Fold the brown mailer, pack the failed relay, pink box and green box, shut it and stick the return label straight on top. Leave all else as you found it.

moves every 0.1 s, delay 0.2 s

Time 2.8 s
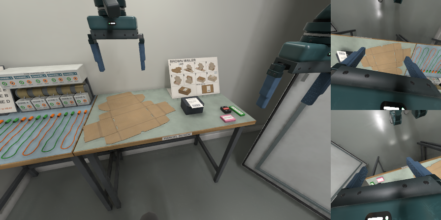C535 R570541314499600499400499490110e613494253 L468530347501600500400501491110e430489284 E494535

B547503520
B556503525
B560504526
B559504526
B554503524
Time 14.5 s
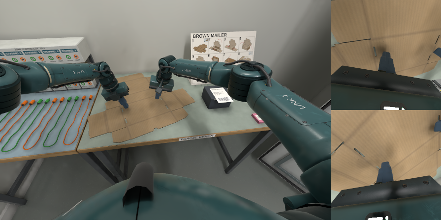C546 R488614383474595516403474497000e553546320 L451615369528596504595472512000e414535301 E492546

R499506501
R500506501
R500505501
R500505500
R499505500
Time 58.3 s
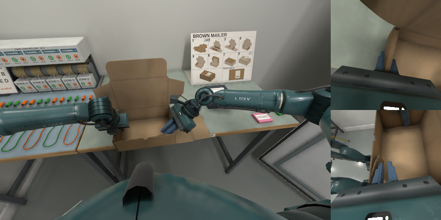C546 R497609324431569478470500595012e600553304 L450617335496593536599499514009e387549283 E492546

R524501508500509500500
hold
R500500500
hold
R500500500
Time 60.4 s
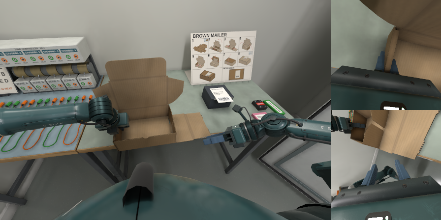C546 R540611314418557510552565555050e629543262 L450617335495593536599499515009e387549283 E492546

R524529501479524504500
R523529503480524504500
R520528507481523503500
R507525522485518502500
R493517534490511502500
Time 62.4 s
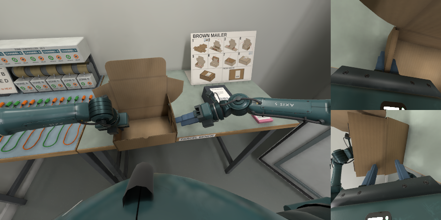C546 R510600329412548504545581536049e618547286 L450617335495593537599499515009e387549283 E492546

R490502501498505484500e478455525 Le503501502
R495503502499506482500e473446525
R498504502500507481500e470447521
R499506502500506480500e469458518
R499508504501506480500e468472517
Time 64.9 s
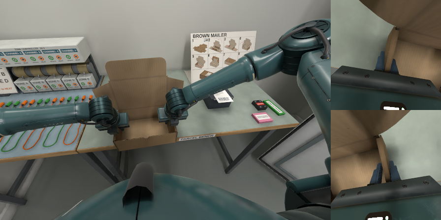C546 R504616343493593537599502515015e571524317 L450617335495593536599499516009e387549283 E492546

R502502501500500499500
hold
hold
R501507501500500500508
R501511501
R502516501
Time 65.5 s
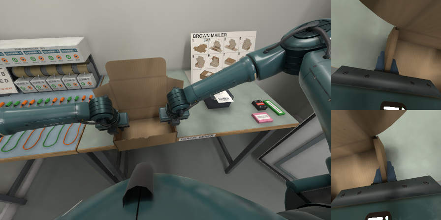C546 R505616343494593537599500516009e572524317 L450617335495593536599499516009e387549283 E492546

R502517500
R502518500
R502519501
hold
hold
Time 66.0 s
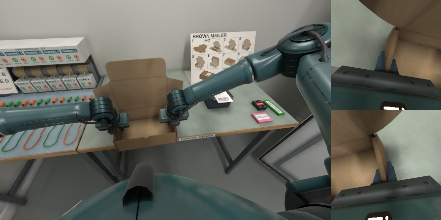C546 R505618343493593535599501516010e572526318 L450617335495594535599499516009e387549284 E492546

R502517502
hold
hold
R502508502
R502501503 L500500503
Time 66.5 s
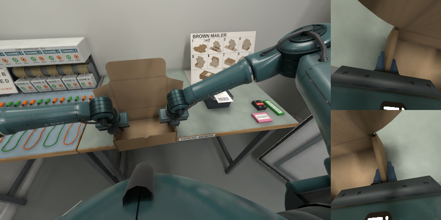C546 R505619343494594534599501516009e572526318 L450617335495594535599499516009e387549284 E492546

R501499505 L499500505
R500500509e497496500 L498501507
R499500511e494499501 L497501509
R499501511 L497502509
R500501508 L498502506
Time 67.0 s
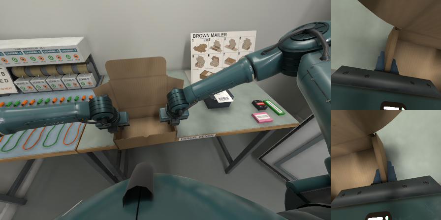C546 R505618345494593536599501516009e572525318 L450616337495593537599499515009e387549283 E491546

hold
R500501503502500500500
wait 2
B502495500
B505488500
B508479500
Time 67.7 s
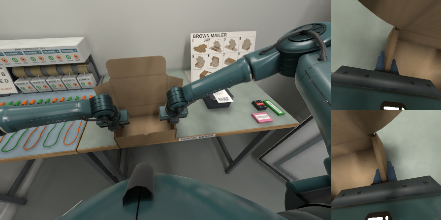C546 R505618346494593535599501516009e571526318 L450617339495593537599499515009e388549284 E492546

B510473500
B511469500
B511470500
B509473500
B507479500
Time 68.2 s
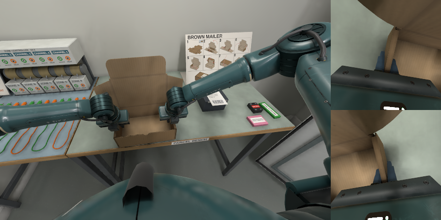C546 R505618346494593535599501516009e571526318 L449617339495593537599499515009e388549284 E492546

B505487500
hold
hold
hold
hold
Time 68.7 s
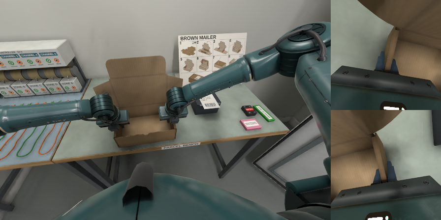C546 R505618346494594535599501516009e571526318 L449617339495593537599499515009e388549284 E491546

hold
R500500500500500500500 L500500500500500500500
hold
hold
hold
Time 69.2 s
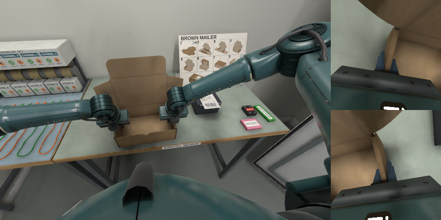C546 R505618346494594535599501516009e572526318 L450617339495593537599499516009e388549284 E492546

R500500501501500500540 L500500500500500500531
R500500501500500500540
R500501500500500500540
R499501500500500500540
R499500500500500500540
R500500500501500500540
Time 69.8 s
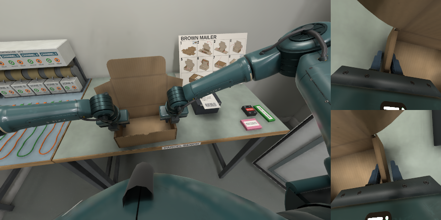C546 R505618347494594535599501516027e572526318 L450616339495593537599499516024e388549284 E492546

R500500500501500500535
hold
hold
hold
hold
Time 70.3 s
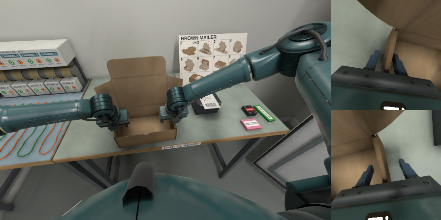C546 R505618347494593535599501516077e572526318 L450616339495593537599499516040e388549284 E492546

L500485498
L501460494
R501484497500500500500 L498444491499505501500
R501458492 L491445489496514503500
R507441488498500500500e519465486 L483456490494523504500
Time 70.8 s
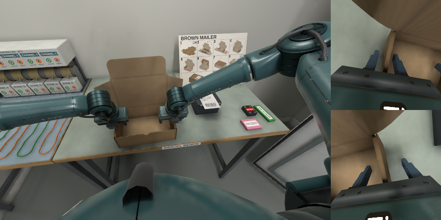C546 R505618346494593535599501516085e572526318 L450609338495593537599499516040e387546283 E492546

R517441486496499499500e527465481 L478469491493528504500
R534458487494499499500e540477477 L475477493492531505500
R552481489492499498500 L475480495492532505500
R565498495490499498500 L476481498492532505500
R567502503489498498500 L477483501492532505500
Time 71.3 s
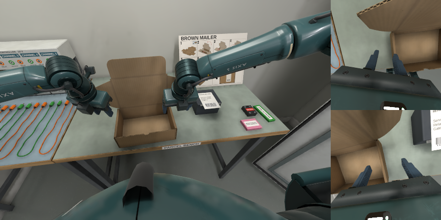C546 R512593341494595531599501517085e584512310 L441588333502596529597505476040e379535274 E491546

R566502511490498498500 L477483508493532505500
R564500517490498497500 L478485513493532506500
R565499521490499497500 L479485518492532506500e510490513
R564499522490499497500 L480485521492532505500e513488516
R564499521491498497500 L480485521493532505500e515490518
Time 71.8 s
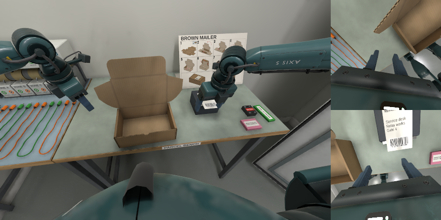C546 R546593343497599514598501520085e608518295 L429579336506599514567507426040e377532271 E492546

R564498521491498497500 L480485521493532505500
R563498522491498497500 L485488516495524504500
R563498522491498497500 L493494508497512502500
R561503521491498497500
R559511520491498497500
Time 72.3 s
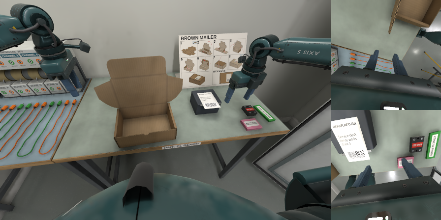C546 R580592354500600496598500522085e613522290 L419571346501600500519500402040e384527280 E492546

R544529516494499497500
R523550510497499498500
R507547504
R501524501
hold
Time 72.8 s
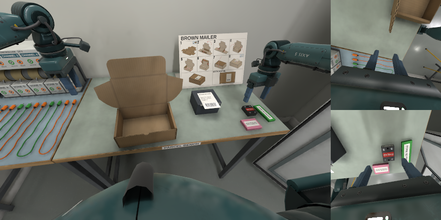C546 R605603362503598483597501524085e607530299 L419571347500600499517499401040e385527281 E492546

hold
hold
hold
hold
R504502500500507500497
R507506500500513500500
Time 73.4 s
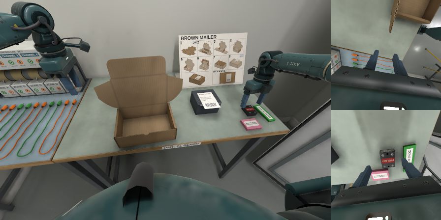C546 R605609362504598483597500525085e607532300 L419571347500600499517499401040e385527281 E492546

R506514499500510500497
R502521499
R501523498500500500497
R500522498
R501514498500500500497
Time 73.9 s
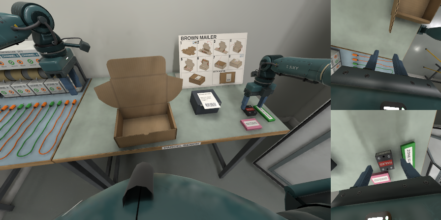C546 R607614362502598483599500512079e606535300 L419571347500600499517499401040e385527281 E491546

R500506500
R500500500500500500497
hold
hold
hold
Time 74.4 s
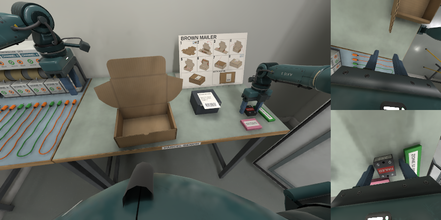C546 R607621361502598483599500513070e606538301 L419571347500600499517499401040e385527281 E492546

R500500500500500500497
hold
R500500500500500500497
hold
R500500500500500500497
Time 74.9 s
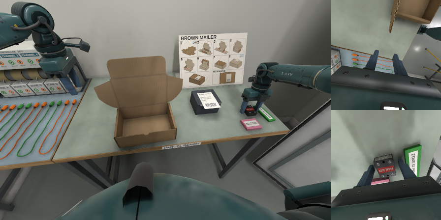C546 R607620361502598483599500513064e606538301 L419571347500600499517499401040e385527281 E492546

hold
R500500500500500500497
hold
R500500500500500500497
hold
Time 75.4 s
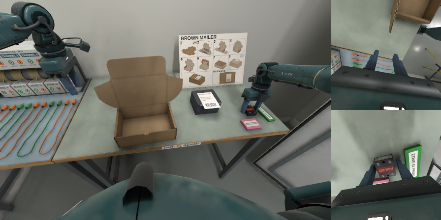C546 R607620361502598483599500513058e606538301 L419571347500600499517499401040e385527281 E492546

R500500500500500500497
hold
R500500500500500500497
hold
R500500500500500500497
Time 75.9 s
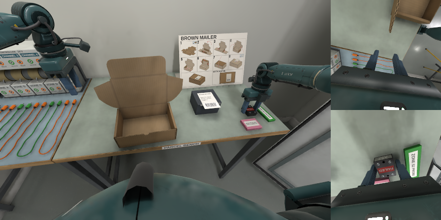C546 R607620361502598483599500513049e606538301 L419571347500600499517499401040e385527281 E492546

hold
R500500500500500500497
hold
R500500500500500500497
hold
R500491500
R500476500
R500462500
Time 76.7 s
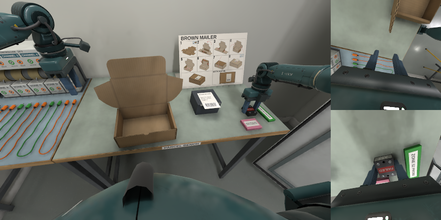C546 R607620361502598483599500513045e606538301 L419571347500600499517499401040e385527281 E492546

R500458499e505478494
R495454498500497500500
R485450495500490500500
R470458490500479500500
R454477484500467499500
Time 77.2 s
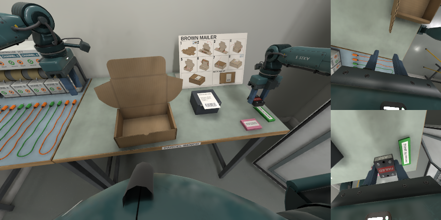C546 R606600361503599483599500516045e609529297 L419571347500600499517499401040e385527281 E492546

R444494481499459499500
R440501481499457500500
R439502481499456500500e491492507
R440502480500456500500e487490510
R440502481500457500500
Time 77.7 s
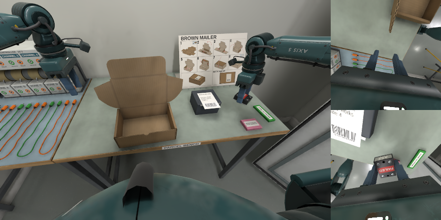C546 R580592353513598488569500572045e610523294 L419571347500600499517499401040e385527281 E492546

R440503481499457500500
R439502482499457500500
R439502482500457500500
R439501484500457500500e469493519
R439501488500457500500e463493520
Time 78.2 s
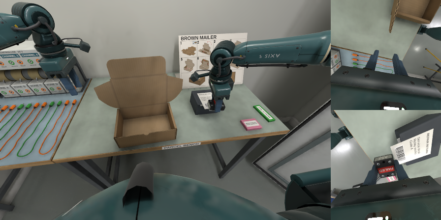C546 R548593343518598501497500600045e601519302 L419571347500600499517499401040e385527281 E491546

R438499494499457500500e459495520
R438498500499457500500e457500519
R437497506500457500500e456500516
R438497508500458500500
R438497507500457500500
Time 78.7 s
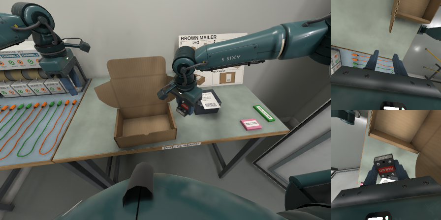C546 R516593340512598513427500568045e581517312 L419571347500600499517499401040e385527281 E492546

R438496507500457500500
R442506507500460500500
R449523506500465500500
R466543504500475500500
R484558503501487500500
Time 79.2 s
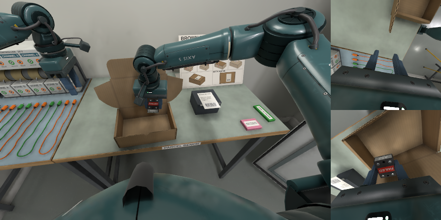C546 R487592344501599517400500507045e558520318 L419571347500600500517499401040e385527281 E491546

R497556502e490527502
R501539501
R501521501
R501511500
hold
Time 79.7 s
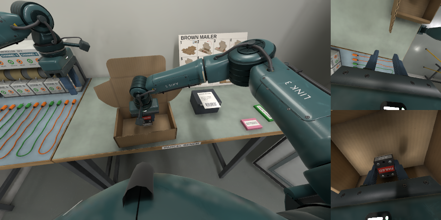C546 R477617344497598517401500483045e548533320 L419570347500600499517499401040e385526281 E491546

R501501500
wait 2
R501500501500500500540
R501500500500500500540
R500500500500500500540
R500500500500500500540
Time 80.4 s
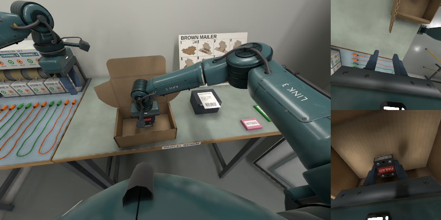C546 R478619345497598518401500484047e547535320 L419570347500600499517499401040e385526281 E492546

R500500500500500500540
R500500500500500500536
hold
hold
hold
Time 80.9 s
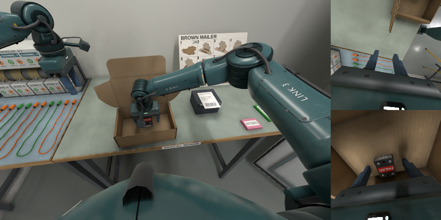C546 R478619345497598518401500484092e548535320 L419570347500600499517499401040e385526281 E492546

hold
hold
hold
R500485500
R500458499
R505439499
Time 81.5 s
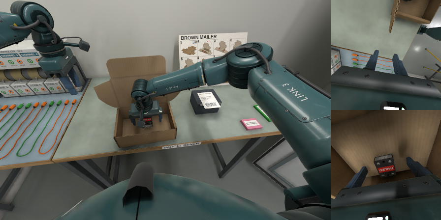C546 R478619345497598518401500484110e547535320 L419570347500600499517499401040e385526281 E492546

R514437497499500500500
R531451496498501500500
R551476494497501500500
R565494493497501499500
R569503491496501499500e563497486
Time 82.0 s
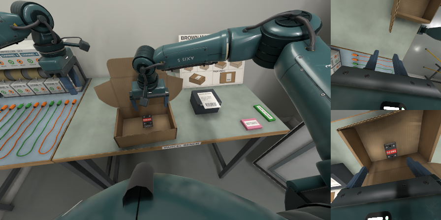C546 R487592344497599516401500484110e558521319 L419570347500600499517499401040e385526281 E492546

R569504491496501499500e563498480
R570505492497501499500
R571504494497501499500
R570502497496501499500
R570501499496502499500
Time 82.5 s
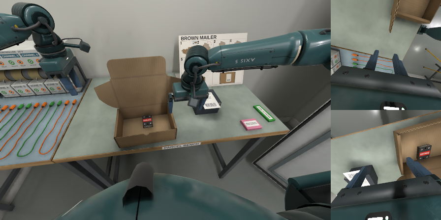C546 R522593339498599512401500486110e590520310 L419571347500600499517499401040e385527281 E492546

R569499502497502499500e544509461
R569498503497501499500e538507460
R570498504497501499500
R569498504497501499500
R569498504497501499500
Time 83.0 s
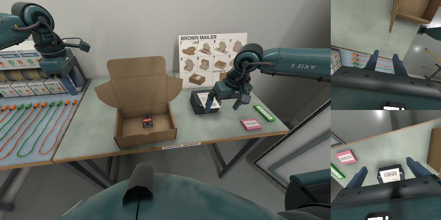C546 R559592339499600506401500488110e615525290 L419571347500600499517499401040e385527281 E492546

R568502504497501499500
R565511504497501499500
R551529504498501499500
R527550502
R509549501e497504506
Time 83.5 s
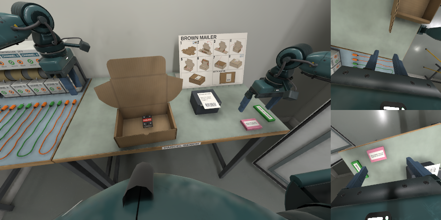C546 R594595341499600501401499490110e625532273 L419571347500600500517499401040e385527281 E492546

R501527500
R500505501
hold
hold
hold
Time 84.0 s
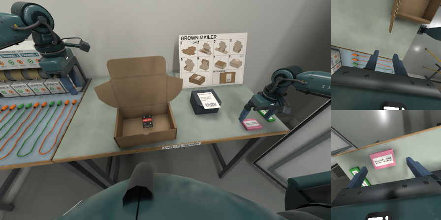C546 R598610341500600500401500490110e625535273 L419571347500600500517499401040e385527281 E492546

R499500500
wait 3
R504502500500498500497
R508506499500497500500
R507514499500497500497
R503520499
R500524500500500500497
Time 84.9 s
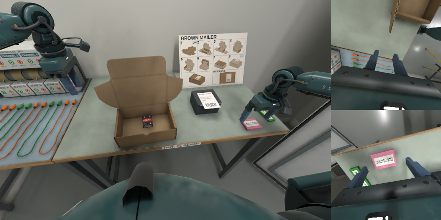C546 R600611341500600501401500488107e626535273 L419571347500600499517499401040e385527281 E492546

R500522500
R500514500500500500496
hold
hold
hold
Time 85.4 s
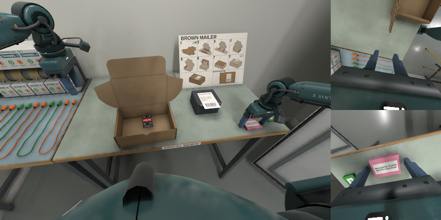C546 R600621340500600500401500487097e625537275 L419571347500600499517499401040e385527281 E491546

hold
R500501500500500500497
hold
R500501500500500500497
hold
R500501500500500500497
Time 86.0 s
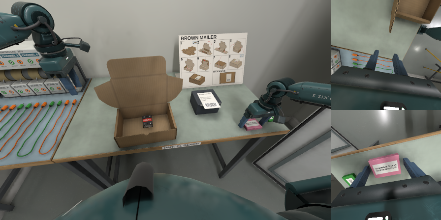C546 R600621341500600500401500487091e625537275 L419571347500600499517499401040e385527281 E492546

hold
R500501500500500500497
hold
R500501500500500500497
hold
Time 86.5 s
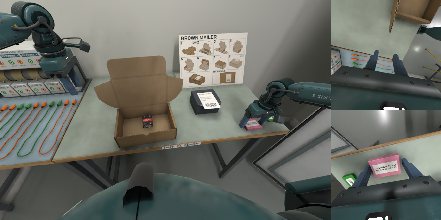C546 R600621341500600500401500487086e625537275 L419571347500600499517499401040e385527281 E492546

R500501500500500500497
hold
R501501500500500500497
hold
R501501500500500500497
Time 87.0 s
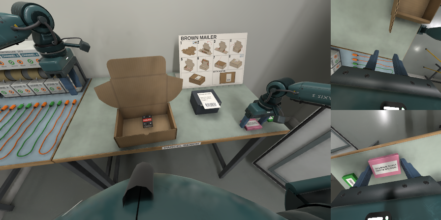C546 R600621341500600500401500487078e625537275 L419571347500600500517499401040e385527281 E492546

hold
R500501500500500500497
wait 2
R500501500500500500497
R500493500
R500478500
R500464500
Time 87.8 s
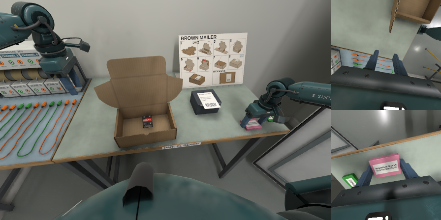C546 R600621341500600500401500487073e625537275 L419571347500600500517499401040e385527281 E492546

R500459500
R496457499
R491451499
R476455497
R456472495e494488512
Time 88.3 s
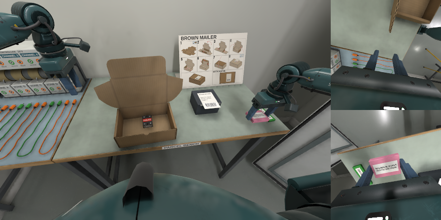C546 R600604340500600500401500487073e626535271 L419571347500600499517499401040e385527281 E492546

R441488494e489486522
R437497493e485485527
R435500493500499500500
R436500493
R435500493
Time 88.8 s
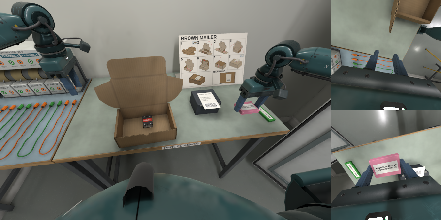C546 R577591338500600500401500487073e622529278 L419571347500600499517499401040e385527281 E492546

R436500493
R436500493e462487537
R435500493e458486535
R436500493e454489533
R436500493500499500500e450493531
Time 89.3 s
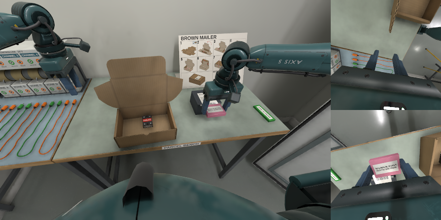C546 R543591335501600500401501486073e607523297 L419571347500600499517499401040e385527281 E492546

R436500493e449494527
R436500493e446495523
R437499494e444499519
R436499494e443499514
R436500494500499501500e440502510
